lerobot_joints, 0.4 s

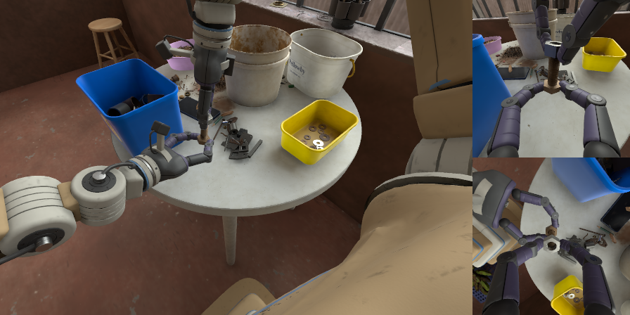R joints 145 33 -125 106 -62 35 -153, 422 -237 161, 8 15 -99, 72 -70 -5, 22, tips 0 -19 146, 0 19 147. L joints 100 -5 -121 87 11 -18 -170, 427 -222 99, 28 -91 -31, -96 -29 -2, 20, tips 0 19 145, 0 -17 145. Torso joints 305. Camera 108 -52 450, 49 -43 -76, -65 -76 0
{"right_j1.pos": 144.7, "right_j2.pos": 32.7, "right_j3.pos": -125.4, "right_j4.pos": 105.9, "right_j5.pos": -61.8, "right_j6.pos": 34.6, "right_j7.pos": -153.0, "right_grip.pos": 18, "right_thumb_x.pos": 0.0, "right_thumb_y.pos": -19.4, "right_thumb_z.pos": 145.8, "right_index_x.pos": 0.0, "right_index_y.pos": 19.4, "right_index_z.pos": 146.5, "left_j1.pos": 99.8, "left_j2.pos": -5.4, "left_j3.pos": -121.3, "left_j4.pos": 87.3, "left_j5.pos": 10.7, "left_j6.pos": -17.6, "left_j7.pos": -169.7, "left_grip.pos": 16, "left_thumb_x.pos": 0.0, "left_thumb_y.pos": 19.5, "left_thumb_z.pos": 145.3, "left_index_x.pos": 0.0, "left_index_y.pos": -16.8, "left_index_z.pos": 145.3, "t1.pos": 305.2}

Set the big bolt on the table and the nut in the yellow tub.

{"right_j1.pos": 143.0, "right_j2.pos": 33.6, "right_j3.pos": -122.5, "right_j4.pos": 105.2, "right_j5.pos": -64.6, "right_j6.pos": 34.1, "right_j7.pos": -133.5, "right_grip.pos": 32, "right_thumb_x.pos": 0.0, "right_thumb_y.pos": -30.0, "right_thumb_z.pos": 146.1, "right_index_x.pos": 0.0, "right_index_y.pos": 29.2, "right_index_z.pos": 146.9, "left_j1.pos": 99.8, "left_j2.pos": -5.4, "left_j3.pos": -121.3, "left_j4.pos": 87.3, "left_j5.pos": 10.7, "left_j6.pos": -17.6, "left_j7.pos": -169.7, "left_grip.pos": 4, "left_thumb_x.pos": 0.0, "left_thumb_y.pos": -1.8, "left_thumb_z.pos": 136.1, "left_index_x.pos": 0.0, "left_index_y.pos": 14.9, "left_index_z.pos": 127.5, "t1.pos": 305.2}
